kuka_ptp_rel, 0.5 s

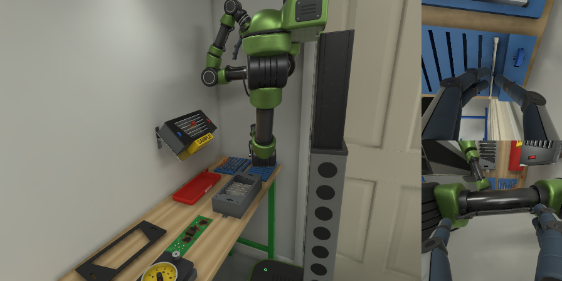R joints 2 80 130 1 111 -1, 253 -230 1513, 0 0 -100, 100 0 0, 126, tips 0 -75 146, 12 74 147, -12 74 147. L joints -75 18 81 18 -60 155, 202 -339 903, -1 -5 -100, -12 -99 5, 8, tips 0 13 146, 12 -11 147, -12 -12 146. Torso joints 708. Base. Camera -54 969 1471, 40 -86 -31, -92 -40 -7

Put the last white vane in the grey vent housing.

L: PTP_REL {A1 0.08, A2 -0.04, A3 -1.72, A4 0.38, A5 1.66, A6 -0.71}
L: GRIP(7.8)
